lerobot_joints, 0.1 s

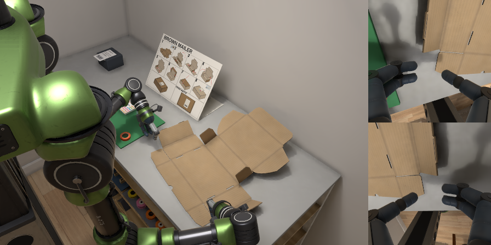R joints 27 -3 103 59 -112 85, 423 -250 853, 6 29 -95, -8 -95 -30, 39, tips 0 -28 129, 12 28 131, -12 28 131. L joints 24 -1 100 59 -112 85, 436 238 851, 4 -30 -95, 3 -95 30, 40, tips 0 29 129, 12 -28 131, -12 -28 130. Torso joints 661. Base. Camera 28 -652 1839, 40 62 -68, 84 -54 0
{"right_j1.pos": 26.8, "right_j2.pos": -3.3, "right_j3.pos": 102.7, "right_j4.pos": 58.6, "right_j5.pos": -111.7, "right_j6.pos": 84.8, "right_grip.pos": 31, "right_thumb_x.pos": 0.0, "right_thumb_y.pos": -28.5, "right_thumb_z.pos": 129.0, "right_index_x.pos": 11.5, "right_index_y.pos": 28.1, "right_index_z.pos": 130.6, "right_middle_x.pos": -11.5, "right_middle_y.pos": 28.0, "right_middle_z.pos": 130.7, "left_j1.pos": 23.8, "left_j2.pos": -0.9, "left_j3.pos": 99.9, "left_j4.pos": 58.7, "left_j5.pos": -112.1, "left_j6.pos": 84.6, "left_grip.pos": 32, "left_thumb_x.pos": 0.0, "left_thumb_y.pos": 28.7, "left_thumb_z.pos": 129.2, "left_index_x.pos": 11.5, "left_index_y.pos": -28.4, "left_index_z.pos": 130.8, "left_middle_x.pos": -11.5, "left_middle_y.pos": -28.1, "left_middle_z.pos": 130.2, "t1.pos": 660.8, "forward.pos": 0.0, "left.pos": 0.0, "turn_left.pos": 0.0}

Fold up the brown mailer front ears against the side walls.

{"right_j1.pos": 25.6, "right_j2.pos": -3.7, "right_j3.pos": 102.4, "right_j4.pos": 57.9, "right_j5.pos": -111.4, "right_j6.pos": 84.5, "right_grip.pos": 31, "right_thumb_x.pos": 0.0, "right_thumb_y.pos": -28.6, "right_thumb_z.pos": 128.9, "right_index_x.pos": 11.5, "right_index_y.pos": 28.5, "right_index_z.pos": 131.2, "right_middle_x.pos": -11.5, "right_middle_y.pos": 28.0, "right_middle_z.pos": 131.1, "left_j1.pos": 22.7, "left_j2.pos": -1.4, "left_j3.pos": 99.5, "left_j4.pos": 58.0, "left_j5.pos": -111.8, "left_j6.pos": 84.2, "left_grip.pos": 31, "left_thumb_x.pos": 0.0, "left_thumb_y.pos": 28.8, "left_thumb_z.pos": 129.1, "left_index_x.pos": 11.5, "left_index_y.pos": -28.1, "left_index_z.pos": 130.7, "left_middle_x.pos": -11.5, "left_middle_y.pos": -27.8, "left_middle_z.pos": 130.1, "t1.pos": 660.7, "forward.pos": -0.1, "left.pos": 0.0, "turn_left.pos": 0.0}
